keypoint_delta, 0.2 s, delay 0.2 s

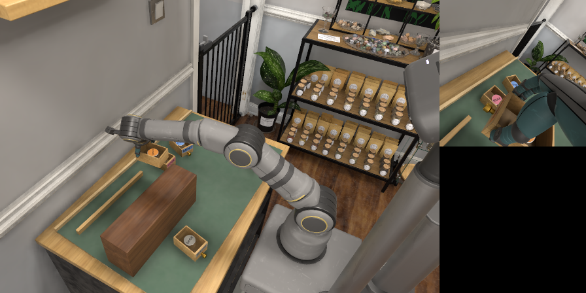R -206 747 787, -19 98 8, 38 0 92, 52, tips 13 6 105, 18 71 105, 3 71 105. Base. Camera 939, 5 68 74, 100 -7 0

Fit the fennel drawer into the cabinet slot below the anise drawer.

R489594495503501517497501488t501523497i500485498m500492499 B500500500
